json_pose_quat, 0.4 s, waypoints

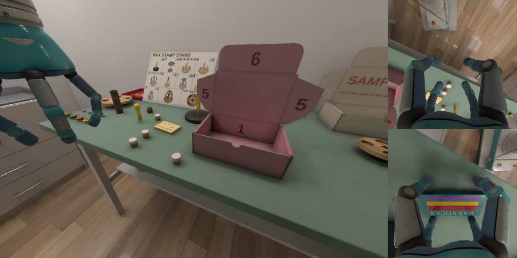R 178 -536 863, 0 1 -100, 72 69 0, 103, tips 0 -58 123, 58 0 123, 0 58 123, -58 0 123. L 353 188 1006, -5 -3 -100, -70 71 1, 60, tips 0 36 123, 36 0 123, 0 -37 123, -37 0 123. Base. Head -3 30. Camera 166 -5 1105, 86 -5 -50, -5 -100 0
{"right": {"position": [0.178, -0.536, 0.863], "rotation": [0.002, -0.393, -0.920, -0.003], "gripper": 0.103, "thumb": [0.000, -0.058, 0.123], "index": [0.058, 0.000, 0.123], "middle": [0.000, 0.058, 0.123], "ring": [-0.058, 0.000, 0.123]}, "left": {"position": [0.353, 0.188, 1.006], "rotation": [0.027, 0.381, -0.924, 0.005], "gripper": 0.060, "thumb": [0.000, 0.036, 0.123], "index": [0.036, 0.000, 0.123], "middle": [0.000, -0.037, 0.123], "ring": [-0.037, 0.000, 0.123]}, "base": [0.000, 0.000, 0.000], "head": [-0.054, 0.524]}

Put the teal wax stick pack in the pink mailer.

{"right": {"position": [0.179, -0.536, 0.865], "gripper": 0.093, "thumb": [0.000, -0.053, 0.123], "index": [0.052, 0.000, 0.123], "middle": [0.000, 0.053, 0.123], "ring": [-0.053, 0.000, 0.123]}, "left": {"gripper": 0.059, "index": [0.037, 0.000, 0.123], "ring": [-0.036, 0.000, 0.124]}, "base": [0.000, 0.000, 0.001]}
